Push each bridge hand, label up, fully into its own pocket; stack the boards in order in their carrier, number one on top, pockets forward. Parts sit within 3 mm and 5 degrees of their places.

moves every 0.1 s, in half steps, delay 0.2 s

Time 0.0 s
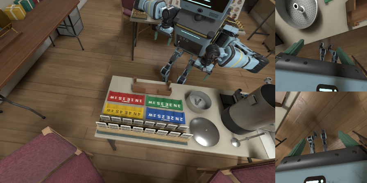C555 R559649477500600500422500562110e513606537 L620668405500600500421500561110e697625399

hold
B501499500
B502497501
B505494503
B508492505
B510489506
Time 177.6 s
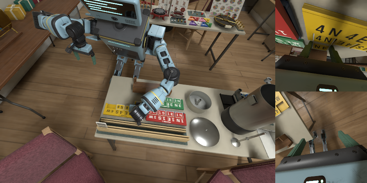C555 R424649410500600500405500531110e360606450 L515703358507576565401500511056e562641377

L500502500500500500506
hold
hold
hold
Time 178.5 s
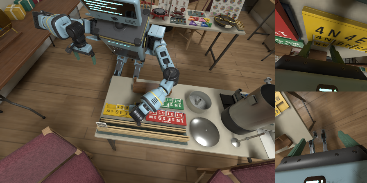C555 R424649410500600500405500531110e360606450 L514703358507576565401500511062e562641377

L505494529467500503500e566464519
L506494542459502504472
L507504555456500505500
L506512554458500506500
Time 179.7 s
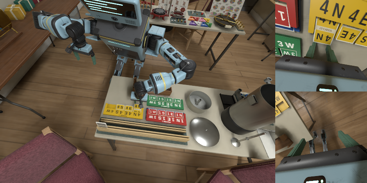C555 R424650410500600500405500531110e360607450 L515707363501600507401501511034e584633386

Le497500498
L499502497
L501502498
hold
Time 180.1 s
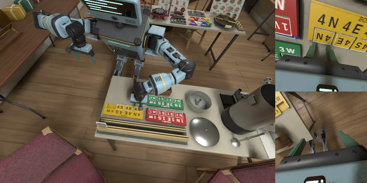C555 R424650410500600500405500531110e360607450 L515707359501600506401501511034e583633385

hold
L493482500494500501500
L484462499487500501500
L466448490477500502500
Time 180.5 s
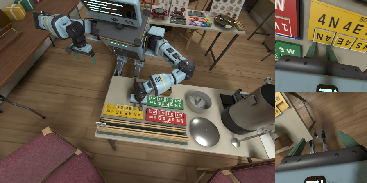C555 R424649410500600500405500531110e360607450 L514706359501600505401501511034e583632385

L446444480467500503528
L428442468459502504500
L416442457453502506500e444462480
L410448451453500506500
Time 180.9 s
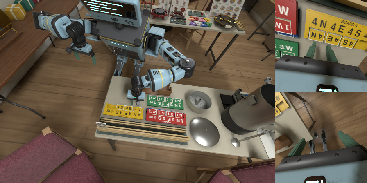C555 R424649410500600500405500531110e360607450 L505694356499599485401501511044e578626383

L408454447453500506500
L406460444451500506500
L408464440451500506500e413486484
L413474436451500506500
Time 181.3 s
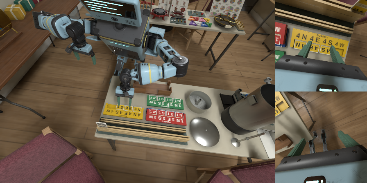C555 R424649410500600500405500531110e360607450 L485683345495587451401501511062e561621378

L419482433452500504500
L435496439459500504500
L452506445466500504500e447522494
L474512459476500504500
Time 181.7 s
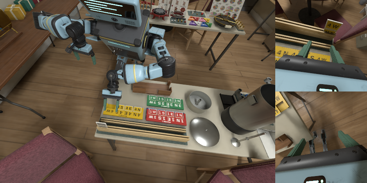C555 R424649410500600500405500531110e360607450 L466678331492564423401501511062e544622376

L489514474484502502500
L497510486
hold
hold
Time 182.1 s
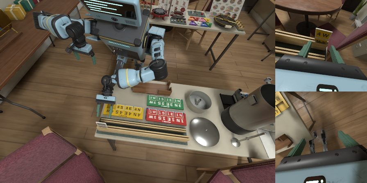C555 R424649410500600500405500531110e360607450 L461680323490551414401500512062e539626376

hold
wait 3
L499514483
L497528465
L497528460
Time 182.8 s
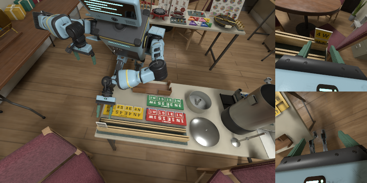C555 R424649410500600500405500531110e360607450 L461681323490551414401500512062e539627375

L497522467e487516499
L496514476e488508500
L497510486e493504500
L500504493
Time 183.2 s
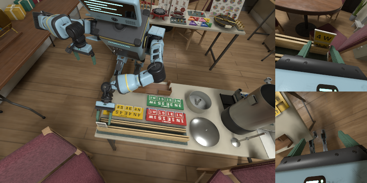C555 R424650410500600500405500531110e360607450 L460686315490551414401501511062e536631375

hold
hold
L500500500500500500486
hold
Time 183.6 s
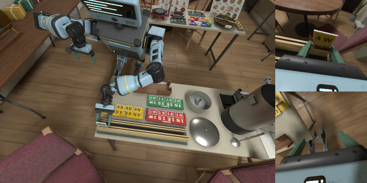C555 R424649410500600500405500531110e360607450 L460687313490551414401500512062e536631375

hold
hold
hold
L500492500
L500480500
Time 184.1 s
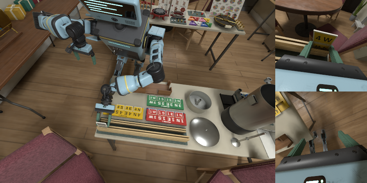C555 R424649410500600500405500531110e360607450 L460687313490551414401500512056e536631375

L500464500
L500454500
L500448500e505470503
L501452506e505470503
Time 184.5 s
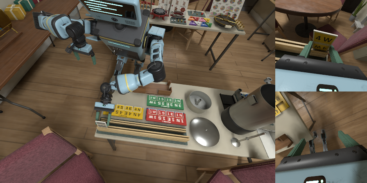C555 R424649410500600500405500531110e360607450 L460680313490551414401500512056e537627375

L504458531504498500500e513466506
L509470560513500499500e520466506
L517488577532500495500e527472506
L524502585552500493500e526478505
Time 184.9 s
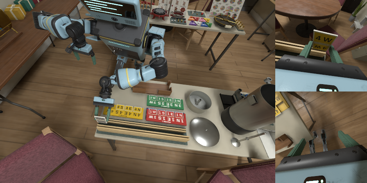C555 R424650410500600500405500531110e360607450 L461671320490554417401500512056e540620377

L527516584562500493500e527488503
L527524580565500492500e521496501
L530536575565500492500e520510499
L531542570565500492500
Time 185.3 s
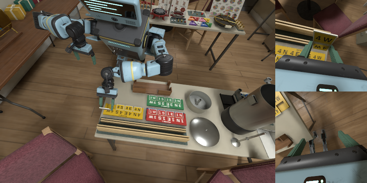C555 R424649410500600500405500531110e360607450 L466674338494584447401501512056e546617377

L534550565565500492500
L532556561564500494500
L528564552557498494500
L523564541549500494500
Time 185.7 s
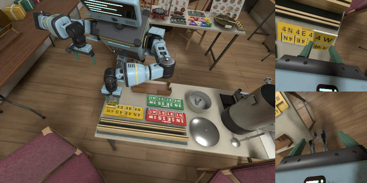C555 R424649410500600500405500531110e360607450 L473684353499600492401500512056e549624376

L515554529535500497500e493534496
L508542517521500497500e494522498
L503524509510500499500
L501508503503500499500
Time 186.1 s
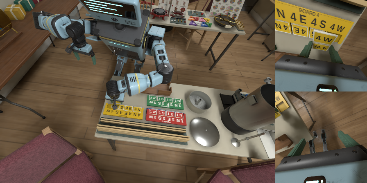C555 R424649410500600500405500531110e360607450 L477696359503598519401500512056e548633375

hold
hold
hold
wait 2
L478508541521500497500
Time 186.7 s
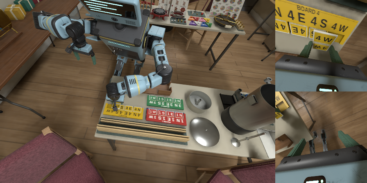C555 R424649410500600500405500531110e360607450 L477697360503598520401500512056e548633375

L458518580544500495500
L458524580549500494500
L470524557549500494500
L482520520541500496500
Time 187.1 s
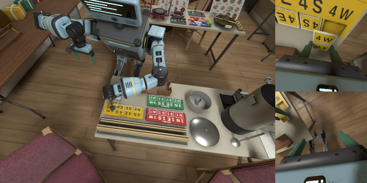C555 R424649410500600500405500531110e360607450 L470700372506589544401501512056e539640375

L490512486530500498500
L495506463517500499500
L496504455508500498500
L495502456
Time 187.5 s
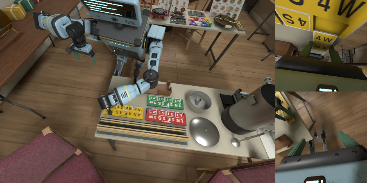C555 R424649410500600500405500531110e360607450 L468703372508576565401500512056e528648376

L495504461
L497504475
L499504490
hold
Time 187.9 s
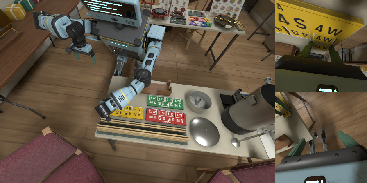C555 R424649410500600500405500531110e360607450 L467703364508575566401500512056e519649379

L501502498498500499510
L501502498498498499506
L502502501
L502500511490500501500e534484488
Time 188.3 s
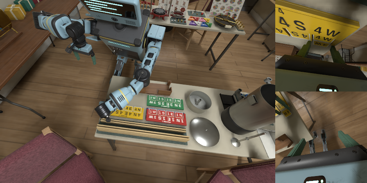C555 R424649410500600500405500531110e360607450 L467703363508576565401500512066e518649379

L501496520477502502500
L504494524472500503500
L503496525472500503472
L503500535469500504500
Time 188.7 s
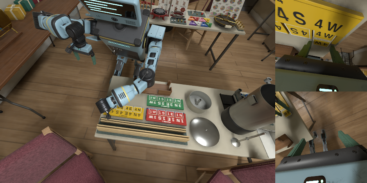C555 R424649410500600500405500531110e360607450 L467703367507584554401501512062e529644376

L504506548466500504500
L507510545463500505500e545470496
L504514527463500505500e532470499
L501514503469500504500
